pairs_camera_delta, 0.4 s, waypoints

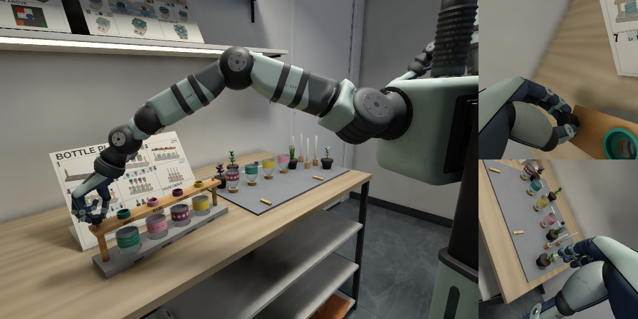R 616 -225 964, 5 96 28, -91 -7 40, 81, tips 13 -10 103, 18 89 104, 3 90 105, -11 90 102. L -341 134 586, 6 96 27, 95 -13 28, 13, tips 12 -26 104, 20 -51 106, 5 -53 105, -7 -28 56. Base. Camera 1218, -5 -96 -28

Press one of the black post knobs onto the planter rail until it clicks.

R: position x=+0 y=+0 z=+0 rotation rx=+0.0 ry=+0.0 rz=+0.1 | L: position x=+1 y=+9 z=+3 grip=-13 thumb thumb_x=+3 thumb_y=-26 thumb_z=-11 index index_x=-2 index_y=+14 index_z=-5 middle middle_x=-1 middle_y=+13 middle_z=-6 ring ring_x=+0 ring_y=+0 ring_z=+0 | base forward=+0 left=+0 turn_left=+0.0
